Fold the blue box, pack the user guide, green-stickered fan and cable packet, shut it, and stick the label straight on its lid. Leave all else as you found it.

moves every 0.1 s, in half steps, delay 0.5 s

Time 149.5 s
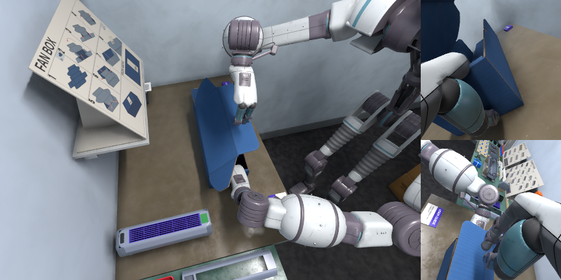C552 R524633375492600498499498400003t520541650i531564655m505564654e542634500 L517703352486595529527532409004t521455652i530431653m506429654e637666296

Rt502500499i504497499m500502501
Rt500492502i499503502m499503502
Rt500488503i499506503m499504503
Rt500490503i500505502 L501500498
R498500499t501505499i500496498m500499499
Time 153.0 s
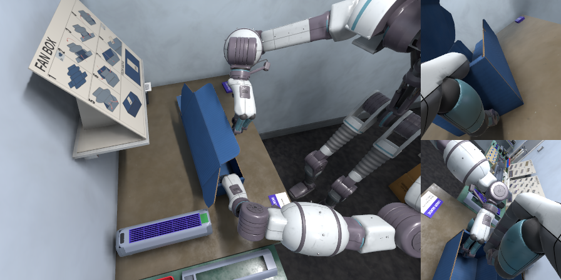C552 R518643373479597490513493401000t518550648i526560653m506559652e546638503 L513704344484594529534533412004t521454652i530431653m506429654e636665296

R426490478500500507500t503522493i498485493m501493496
R426496478500500507500t505532488i498478489m501489495
R427502479498502506500t504524490i499484492m501492496
R432506480t503514495i500489495m501497499
R436510481499500504500t504507497i504493497m501500500
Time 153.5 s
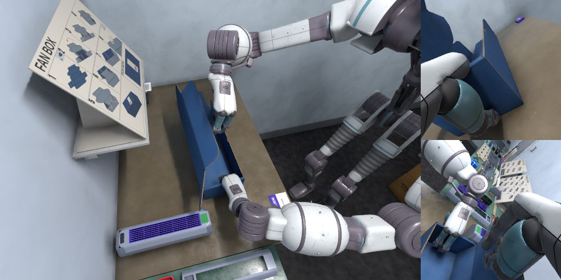C552 R501635367475596489514492401004t520540650i532565655m505564654e540635493 L513704344484594529534533412004t521454652i530431653m506429654e637665296

R439512484499500504500t503500500i505498500m500502501
R442514483t500492502i500503502m499504502
R444516484499502504500t500488502i500506502m499505502
R451514485t500490502
R472508491t501504499i499496498m500499499
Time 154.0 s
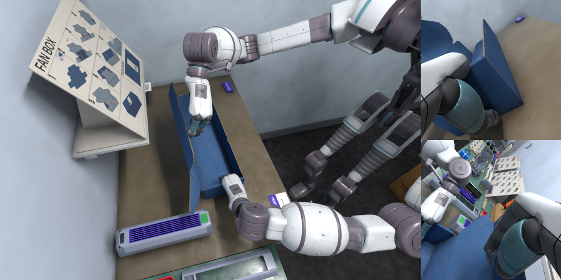C552 R482634362471595488514491401000t518550648i526561653m506559652e536634483 L513704344484594529534533412004t521454652i530431653m506429654e636665295

R503502500t503522493i499485493m501493496
R540498511500500500500t504533487i498478489m501489494
R565498520501500498500t503524490i498484492m501492496
R577496524501500496500t503514494i498490495m500497499
R579498523t503507497i502493497m501500500e515504549
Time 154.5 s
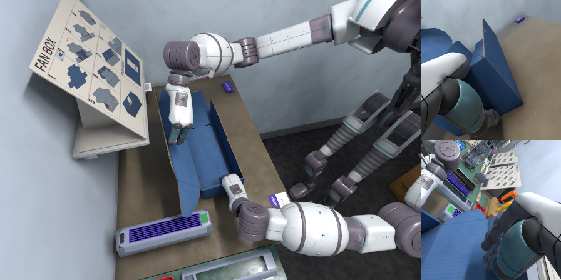C552 R468637358468594487514491401004t520540650i531565655m505563654e534633475 L513704344484594529534533412004t521454652i530431653m506429654e637665296

R577498521501500496500t502500500i504498499m500502501
R577498521502500494500t501492502i501503501m500504502
R579496523t500488503i500506503m499505503
R579498523502498494500
R579498523500498493500t501504499i499496499m500498499
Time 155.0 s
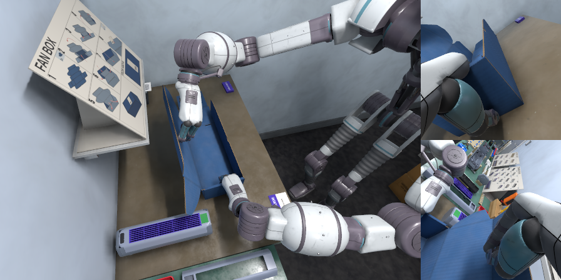C552 R476637360468594488514492401000t518550648i527560653m506559651e536635482 L513704344484594529534533412004t521454652i530431653m506429654e637665296

R565498520t503522493i499484493m501492496
R537500511501500496500t505533487i498477488m501489493
Rt503524490i498484491m501492496
Rt503514494i498490494m501497498
Rt503506498i502493497m501500501
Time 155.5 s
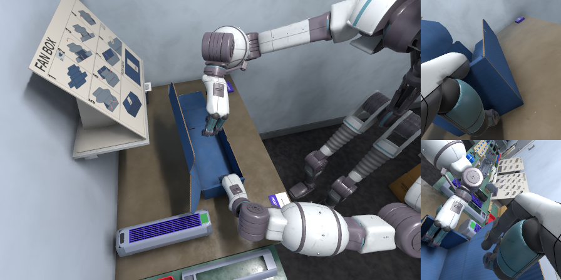C552 R496636366471595488513492401002t520542650i532565655m505563654e540635493 L513704344484594529534533412004t521454652i530431653m506429654e637665295

Rt502499500i503497499m500502501
Rt500491502i500503502m499504502e503516487
R498500499t499487503i500506502m499505502e510540470
Rt500489503i500505502e516556457
Rt501504499i500496498m501498499e517560452
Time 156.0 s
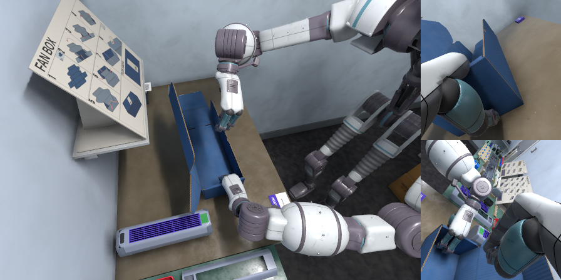C552 R507636369474596489513492401000t519551648i528561653m505559652e542636497 L513704344484594529534533412004t521454652i530431653m506429654e637665295

Rt503522493i499484493m501493496e517560448
Rt505533487i498478489m501489494e518558443
Rt504524490i498485492m501492496e520554442
R500502500t503514494i498490495m501497498e518548443
Rt504506498i504493498m501499500e511530463
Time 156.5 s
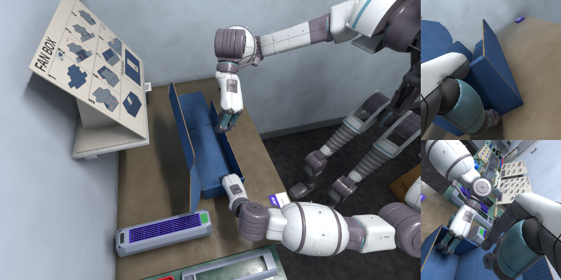C552 R507635369474596488513492401004t519540650i532565655m505564654e543642492 L513704344484594529534533412004t521454652i530431653m506429654e637665296

Rt503499500i505497500m500501501
Rt501492502i501503501m499503502
Rt500488503i500506502m499505502
R498502499
Rt501504499i500497499m500499499
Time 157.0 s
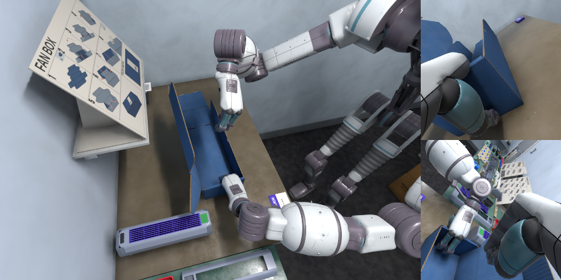C552 R507635369474596488514491401000t518551648i526561653m506559652e549656479 L513704344484594529534533412004t521454652i530431653m506429654e637665296

Rt503522493i499485493m501492496
Rt505532487i498478489m502489494
Rt504525489
Rt503516493i499488494m501496498
R495502514498506496500t504512495i502490495m500499499 L502512501499500502500t503481493i500510496m500506497
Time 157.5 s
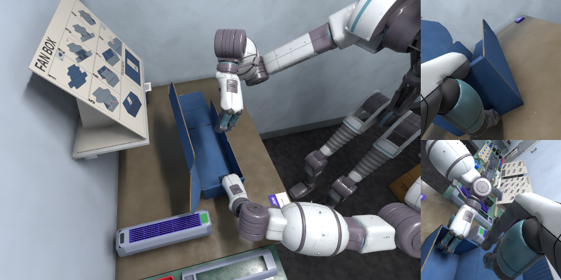C552 R507635369474596489513492401001t520542650i531564654m505563654e549658477 L513704344484594529534533412004t521454652i530431653m506429654e637665295

R483502548490522487500t502497500i502506501m499511502 Lt500497499i500502499m500501499
R472502582482538481500t499478503i499526504m499526503 L502510501t500501500i500499500m500499500
R468504597479544479500t499467504i501536504m499531503e553532566 L503508500
R468504597480546477500t499472504i501529502e555532560 L503506500t500501500m500499500
R469504592480544477500t500485502i498515500m500513500e554530554 L502504497i500499500
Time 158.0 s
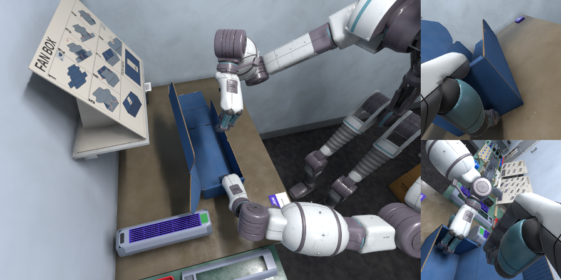C552 R507635369474596489513492401000t519551648i529560653m506559652e549658477 L513704344484594529534533412004t521454652i530431653m506429654e637665295

R469504592480544477500t501496501m500505500e555528550 Lt501503499i500496500m500496500
R468508594481546478500t501500501e555528543 L504502498t501509500i500489501m500492500
R467510596481546478500t501501501i499499500e555528537 L503500500t501512501i500483501m500489501
R467518596483546479500t501502501i499499500m501500500e555530530 L503500500i500483501
R465524594483546479500i499499499 L501482498500500500500t500506501i500487501
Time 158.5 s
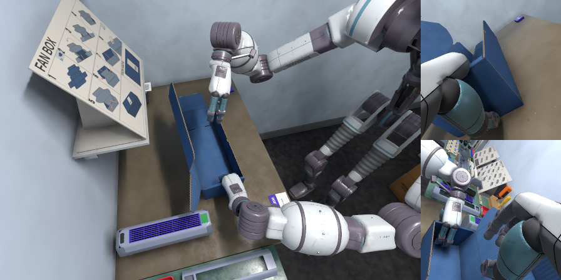C552 R502636388485597481482479404046t519524651i534591656m505589655e559664490 L513703344484595528534532411009t521457652i530429653m506427654e637665295

R464532593485548481500 L500442500497502498500t500502500i500492500
R462538595485548481500i500499499 L497404500494504495500t499500500i500500501
R460542595487550480500t501501500m500499499e552530505 L499388502494504495500t500499500i500507500
R457546595487550480500i500499500e545530497 L500390503493502492500i500509500
R458546594488550483500e540528493 L499392502493502492500
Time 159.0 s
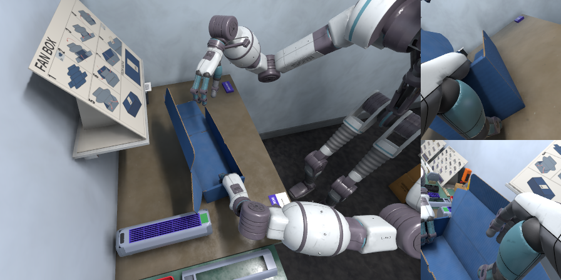C552 R494638411495595468442471424053t520521653i531595656m505594655e573671501 L513703344484595528534532411033t522468653i530413654m506417654e637665295

R465542579491542485500 L499402504495496494500
R480524545496524492500 L505426514496480495500e501474476
L509456522499462494500
R501500498502502501500 L512482524502452497500
R501500496 L514494528504448498500
